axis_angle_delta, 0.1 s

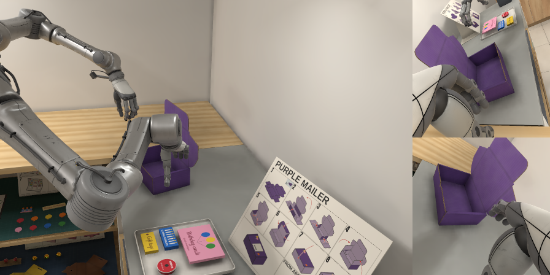R 562 -200 166, -1 0 -100, 61 79 0, 104, tips 6 -38 116, 25 139 115, 7 140 115, -11 139 112. L 563 302 176, 0 0 -100, -31 95 0, 28, tips 15 -28 134, 25 -73 136, 6 -72 135, -11 -73 132. Base. Camera 130 -1231 817, 43 80 -43, 89 -46 3

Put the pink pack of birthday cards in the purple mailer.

right position: -0.1 -2.1 -0.4; rotation: 0.00 0.01 -1.00 7.7; thumb: 0.1 0.9 0.8; index: 0.0 -1.1 0.9; middle: 0.0 -1.1 0.9; ring: 0.0 -1.1 1.0
left position: 0.0 0.0 0.0; rotation: 0.37 -0.93 -0.05 0.1; gripper: 2.8; thumb: 0.0 0.0 0.0; middle: 0.0 -0.1 0.0
base: 0.0 0.0 0.0
